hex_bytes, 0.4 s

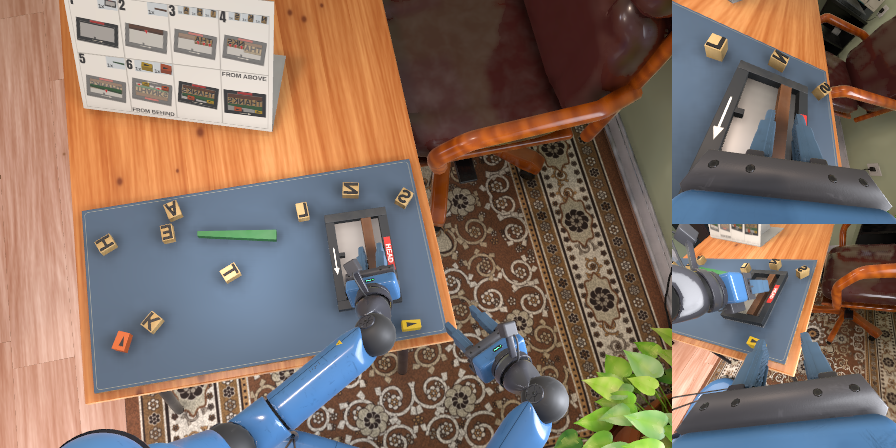R 242 1360 263, -46 57 68, 83 0 56, 46. L 76 1420 414, 1 56 83, 96 -25 15, 26. Base. Camera 2211, 0 95 32, 100 0 0

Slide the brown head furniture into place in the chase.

8008008008008008008227D98AE81F7F98127F7B8E800800800
